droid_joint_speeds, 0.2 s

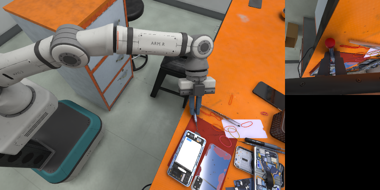R joints 58 65 34 -41 80 -77, 343 -719 19, -52 -38 -76, 47 -87 11, 9. Torso joints 271. Camera 78 -651 516, 41 23 -88, 48 -88 -1

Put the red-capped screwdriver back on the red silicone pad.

[0.00, 0.01, 0.01, 0.00, -0.01, 0.01, 0.93, 0.000]
